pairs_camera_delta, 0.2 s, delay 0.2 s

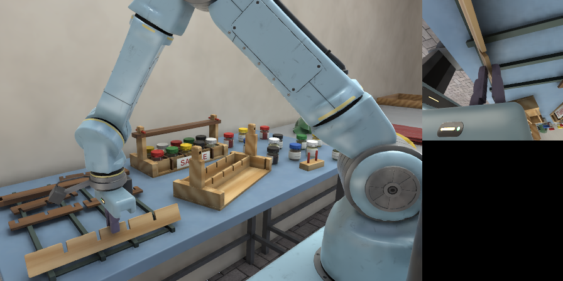R -204 171 628, -2 95 30, -63 -24 74, 9. Base. Camera 383, 0 -97 -26

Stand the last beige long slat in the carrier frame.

position x=+1 y=-7 z=-3 rotation rx=-1.6 ry=+0.3 rz=-1.2 grip=-9 | base forward=+0 left=+0 turn_left=+0.0
